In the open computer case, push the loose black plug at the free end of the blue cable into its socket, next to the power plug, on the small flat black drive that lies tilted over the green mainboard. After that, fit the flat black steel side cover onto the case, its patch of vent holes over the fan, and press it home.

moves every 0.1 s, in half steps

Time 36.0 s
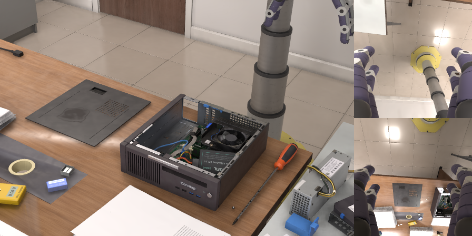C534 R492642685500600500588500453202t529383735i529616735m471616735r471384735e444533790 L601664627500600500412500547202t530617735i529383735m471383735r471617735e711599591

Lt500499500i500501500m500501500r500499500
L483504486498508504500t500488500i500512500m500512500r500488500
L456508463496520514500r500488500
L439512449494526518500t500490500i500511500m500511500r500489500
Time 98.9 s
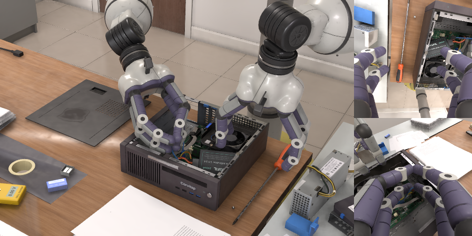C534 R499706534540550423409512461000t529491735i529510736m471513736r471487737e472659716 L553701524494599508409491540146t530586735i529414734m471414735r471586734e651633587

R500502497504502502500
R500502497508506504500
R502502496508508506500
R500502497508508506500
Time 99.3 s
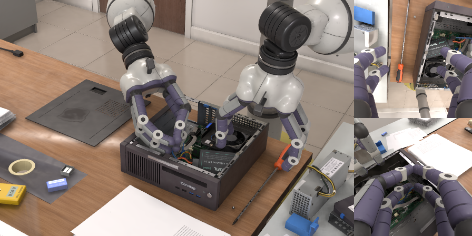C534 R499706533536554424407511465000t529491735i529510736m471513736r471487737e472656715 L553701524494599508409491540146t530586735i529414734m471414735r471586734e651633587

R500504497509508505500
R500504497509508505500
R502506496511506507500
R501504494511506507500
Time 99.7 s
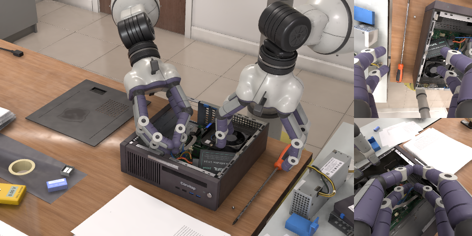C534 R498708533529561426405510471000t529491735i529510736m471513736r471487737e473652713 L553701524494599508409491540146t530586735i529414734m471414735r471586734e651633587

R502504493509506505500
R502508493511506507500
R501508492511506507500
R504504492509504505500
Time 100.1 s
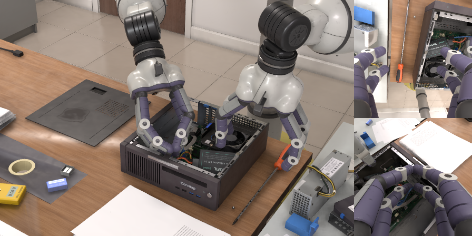C534 R498709531524566429404508475000t529491735i529510736m471513736r471487737e479646708 L553701524494599508409491540146t530586735i529414734m471414735r471586734e651633587

R502504496507502505500
R500502497503502503500
hold
Ri500474488
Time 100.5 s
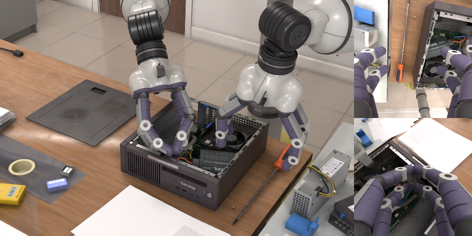C534 R498710531521569431403507477000t529491735i529510736m471513736r471487737e482645706 L553701524494599508409491540146t530586735i529414734m471414735r471586734e651633587

hold
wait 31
R502502499
R504502499
R509502498
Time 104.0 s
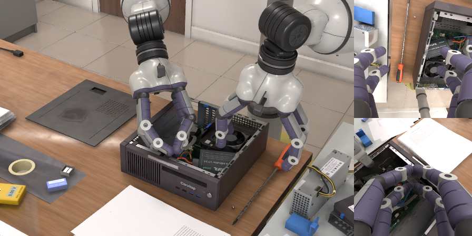C534 R498710531521569431403507477000t529491735i529510736m471513736r471487737e482645706 L553701524494599508409491540146t530586735i529414734m471414735r471586734e651633587

R509504498
R509504498
R509504498
R509504498
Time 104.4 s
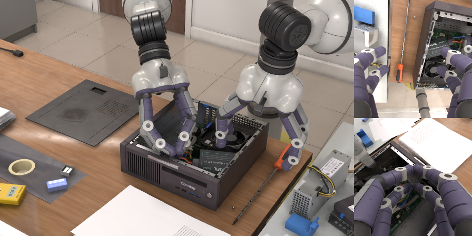C534 R500710531521569431403507477000t529491735i529510736m471513736r471487737e483645706 L553701524494599508409491540146t530586735i529414734m471414735r471586734e651633587

R507504496
hold
hold
hold
hold
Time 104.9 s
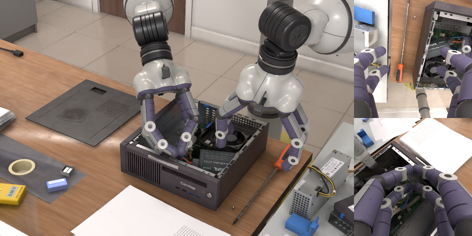C534 R501710530521569431403507477000t529491735i529510736m471513736r471487737e484645706 L553701524494599508409491540146t530586735i529414734m471414735r471586734e651633587

hold
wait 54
R502502499500504500500
R506502498500506500500e494492499
R509504498500506503500
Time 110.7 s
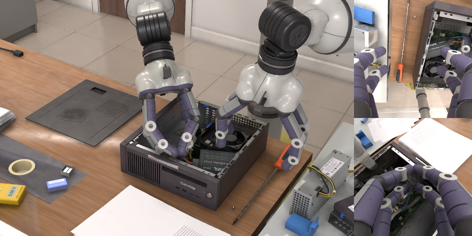C534 R502710530520569430402507479000t529491735i529510736m471513736r471487737e483644706 L553701524494599508409491540146t530586735i529414734m471414735r471586734e651633587

R509504498500506503500
R509504498501506502500
R507504499501506502500
R509504498501506502500
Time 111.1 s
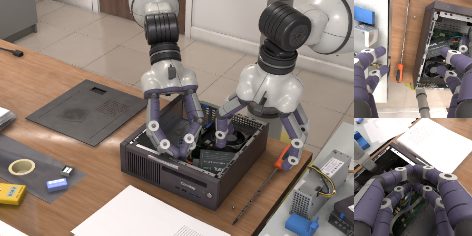C534 R503711530514569429401504485000t529491735i529510736m471513736r471487737e482643706 L553701524494599508409491540146t530586735i529414734m471414735r471586734e651633587

R509504498500506503500
hold
hold
hold
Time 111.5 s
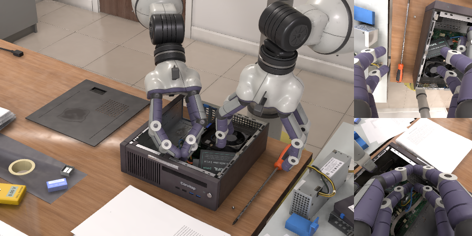C534 R504711530512569429401503487000t529491735i529510736m471513736r471487737e482643706 L553701524494599508409491540146t530586735i529414734m471414735r471586734e651633587

hold
hold
hold
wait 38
R492498499500498497500
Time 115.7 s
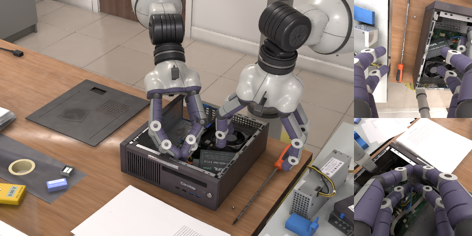C534 R504711530512569429401503486000t529491735i529510736m471513736r471487737e482643706 L553701524494599508409491540146t530586735i529414734m471414735r471586734e651633587

R484496500500494497500
R480496501500492497500
R481498503500490497500
R483498501499492496500
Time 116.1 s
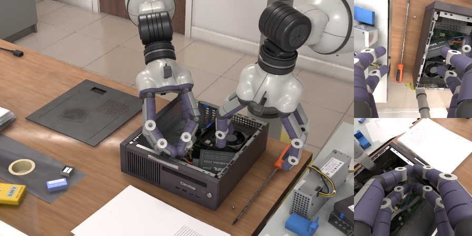C534 R501710530518569430402505480000t529491735i529510736m471513736r471487737e482644706 L553701524494599508409491540146t530586735i529414734m471414735r471586734e651633587

R483496501498492494500
R486494502495492494500
R490494503493492495500
R491494505492492494500
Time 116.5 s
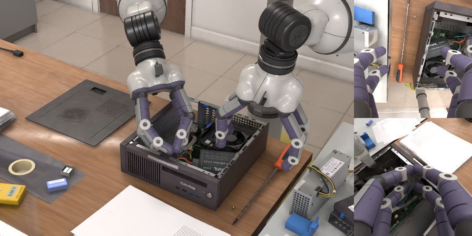C534 R498709531525566429404509474000t529491735i529510736m471513736r471487737e480646708 L553701524494599508409491540146t530586735i529414734m471414735r471586734e651633587

R493492504489492491500
R495492504488492489500
R497492503488494489500 L500500500
R494492502491494489500
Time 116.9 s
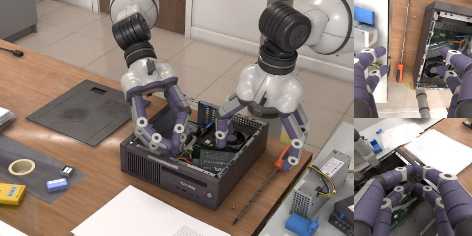C534 R498707531533559426406513468000t529491735i529510736m471513736r471487737e477651711 L553701524494599508409491540146t530586735i529414734m471414735r471586734e651633587

R495496504494494487500
R498496501496496485500
R500496500497500484500
R500498500499500490500
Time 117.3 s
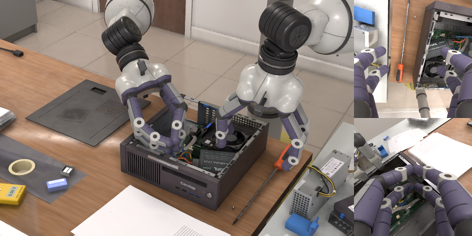C534 R498705532542552425409523465000t529491735i529510736m471513736r471487737e478654711 L553701524494599508409491540146t530586735i529414734m471414735r471586734e651633587

R499500498
hold
hold
hold
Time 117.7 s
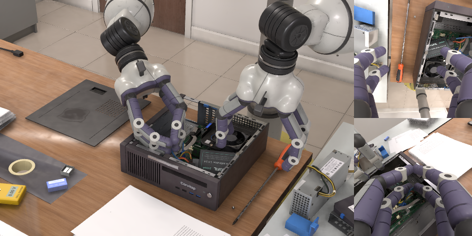C534 R497705531542552426409523465000t529491735i529510736m471513736r471487737e479654711 L553701524494599508409491540146t530586735i529414734m471414735r471586734e651633587

R500500500
hold
hold
hold
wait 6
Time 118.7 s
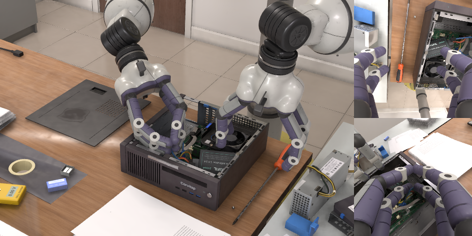C534 R498705532542552425409523465000t529491735i529510736m471513736r471487737e478654711 L553701524494599508409491540146t530586735i529414734m471414735r471586734e651633587

R502502496501502502500
R504504492503504503500
R506504492503504503500
R506504495504504505500
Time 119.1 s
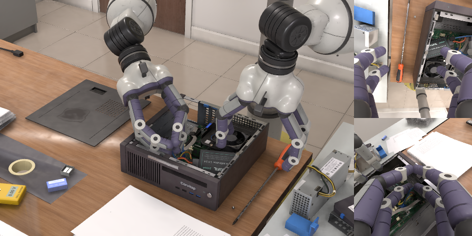C534 R498706530539554425408522468000t529491735i529510736m471513736r471487737e480653710 L553701524494599508409491540146t530586735i529414734m471414735r471586734e651633587

R505506496504504505500
R506504498504502505500
R507504499504502505500
R506504501504502505500
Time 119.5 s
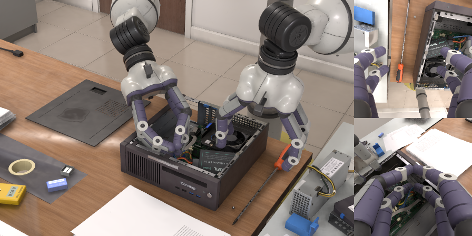C534 R499707530536557426407520470000t529491735i529510736m471513736r471487737e480652709 L553701524494599508409491540146t530586735i529414734m471414735r471586734e651633587

hold
hold
hold
R501500502
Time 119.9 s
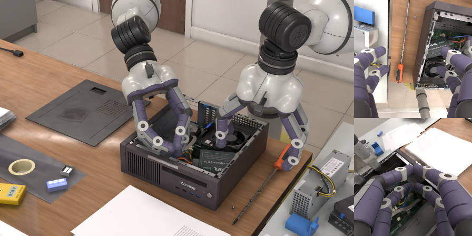C534 R499708530535558426406519470000t529491735i529510736m471513736r471487737e480651709 L553701524494599508409491540146t530586735i529414734m471414735r471586734e651633587

hold
hold
hold
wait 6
R499500498
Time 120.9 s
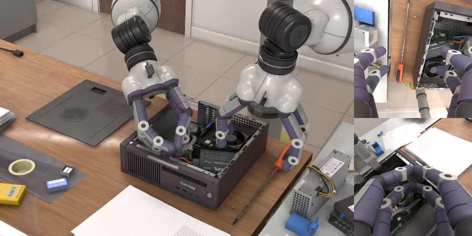C534 R500708530535558427406519470000t529491735i529510736m471513736r471487737e480651709 L553701524494599508409491540146t530586735i529414734m471414735r471586734e651633587

R499502496500498500500
R499502496
R499502496500498500500
R497502497500498500500
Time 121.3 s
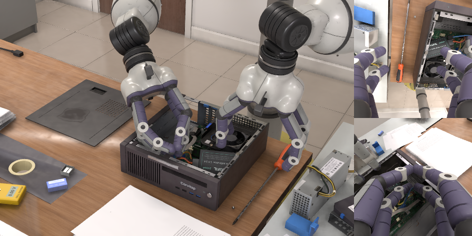C534 R499708529537558427407519468000t529491735i529510736m471513736r471487737e483650708 L553701524494599508409491540146t530586735i529414734m471414735r471586734e651633587

R499500496500496500500
hold
hold
R501502502
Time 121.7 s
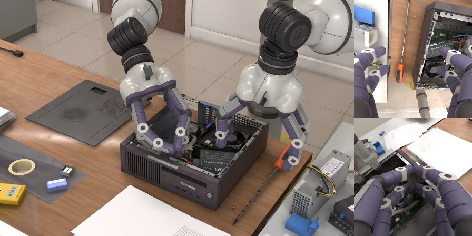C534 R499708529538558428408519467000t529491735i529510736m471513736r471487737e486649706 L553701524494599508409491540146t530586735i529414734m471414735r471586734e651633587

R504502502
R504500502
R503498503
hold
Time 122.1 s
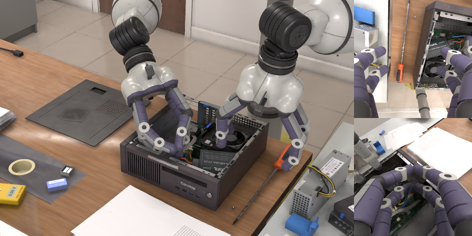C534 R500708530537558428407519468000t529491735i529510736m471513736r471487737e484650707 L553701524494599508409491540146t530586735i529414734m471414735r471586734e651633587

hold
hold
hold
hold
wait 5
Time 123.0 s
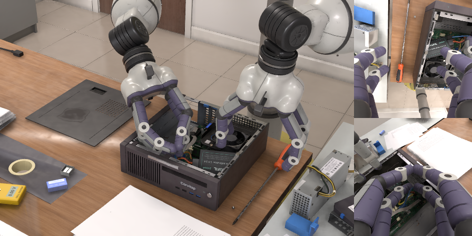C534 R500708530538558428407519467000t529491735i529510736m471513736r471487737e484650707 L553701524494599508409491540146t530586735i529414734m471414735r471586734e651633587

hold
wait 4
R500502500500502500500
R498502501500504500500
R498502501500504500500
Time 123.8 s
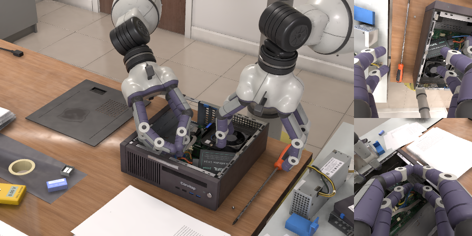C534 R500708530536558427407519469000t529491735i529510736m471513736r471487737e482651708 L553701524494599508409491540146t530586735i529414734m471414735r471586734e651633587

R498502501
R498502501500504500500
R497502500
R498502501
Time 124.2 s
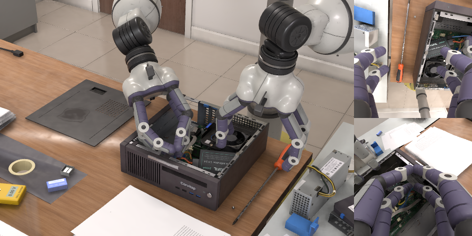C534 R499709530534558426406519471000t529491735i529510736m471513736r471487737e481652709 L553701524494599508409491540146t530586735i529414734m471414735r471586734e651633587

R500504503500498500500
R498504504500496500500
R500504503499496498500
R501502502499496498500
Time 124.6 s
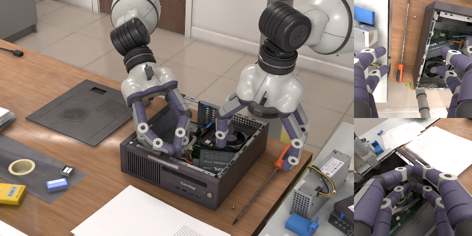C534 R499709531536558427407519469000t529491735i529510736m471513736r471487737e481652709 L553701524494599508409491540146t530586735i529414734m471414735r471586734e651633587

R502500499500496500500
R500498500502496499500
R500498500502496499500
hold
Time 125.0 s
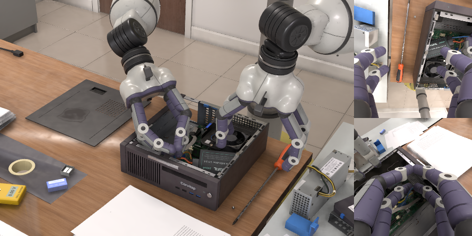C534 R500709531539558428408520466000t529491735i529510736m471513736r471487737e484651707 L553701524494599508409491540146t530586735i529414734m471414735r471586734e651633587

hold
hold
hold
hold
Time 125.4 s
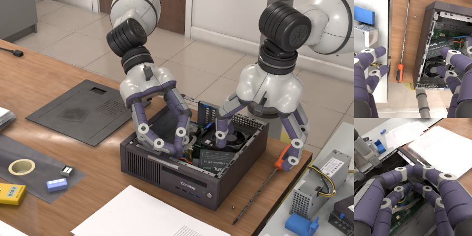C534 R500709531539558428408520466000t529491735i529510736m471513736r471487737e484650707 L553701524494599508409491540146t530586735i529414734m471414735r471586734e651633587

hold
hold
hold
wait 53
R502498499
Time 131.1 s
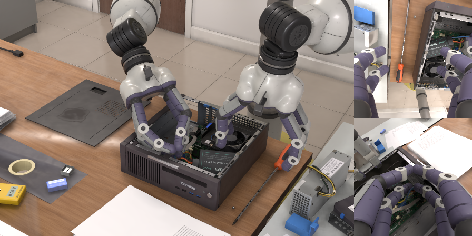C534 R500709531539558428408520466000t529491735i529510736m471513736r471487737e484650707 L553701524494599508409491540146t530586735i529414734m471414735r471586734e651633587

R502496499
R502494499
R502494499
hold
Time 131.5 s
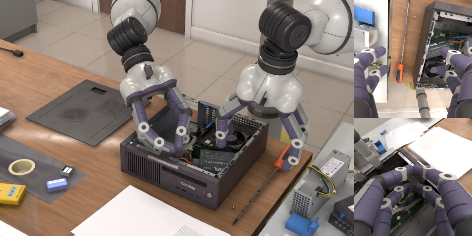C534 R500708530539558428408520466000t529491735i529510736m471513736r471487737e484650707 L553701524494599508409491540146t530586735i529414734m471414735r471586734e651633587

hold
hold
hold
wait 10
R501500502495498497500
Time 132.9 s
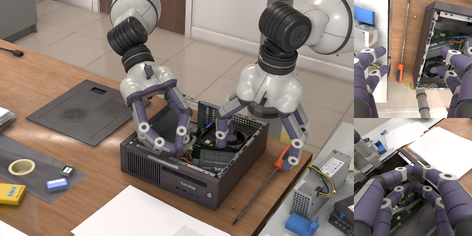C534 R500708530539557428408520466000t529491735i529510736m471513736r471487737e484650707 L553701524494599508409491540146t530586735i529414734m471414735r471586734e651633587

R500498503492498494500
hold
hold
hold
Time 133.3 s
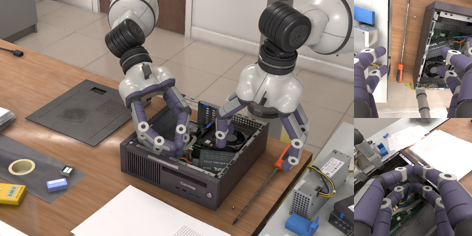C534 R500707531541554427409521465000t529491735i529510736m471513736r471487737e482653709 L553701524494599508409491540146t530586735i529414734m471414735r471586734e651633587

hold
hold
hold
hold
hold
